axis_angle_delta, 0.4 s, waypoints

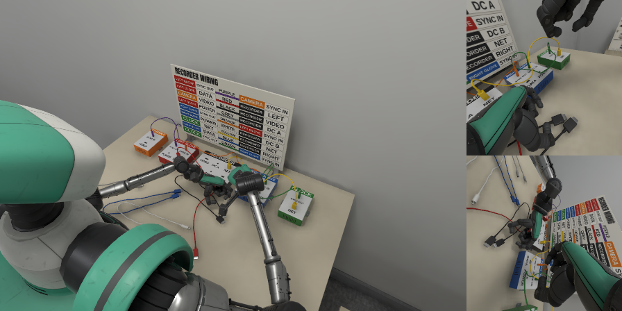R 487 -157 179, 43 -18 -89, 39 92 0, 15, tips 17 26 106, 17 69 108, 6 44 74, -10 40 66, -21 39 59. L 475 -56 41, -28 -38 -88, -82 58 1, 19, tips 17 -23 107, 17 -71 108, 6 -43 74, -10 -40 66, -21 -39 60. Base. Camera -37 -414 917, 61 36 -70, 49 -87 -1

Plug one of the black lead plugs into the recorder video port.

right position: 0.0 0.0 0.0; rotation: -0.99 0.10 -0.03 0.1; gripper: 1.5; thumb: 0.0 -0.1 0.1; index: 0.0 0.0 0.0; middle: 0.0 0.0 0.0; ring: 0.0 0.0 0.0; little: 0.1 0.0 0.0
left position: 0.1 0.1 -0.5; rotation: -0.66 -0.25 0.71 0.9; thumb: 0.0 0.0 0.1; index: 0.0 0.0 0.0; middle: 0.0 0.0 0.0; ring: 0.0 0.0 -0.1; little: -0.1 0.0 -0.1
base: 0.0 0.0 0.0
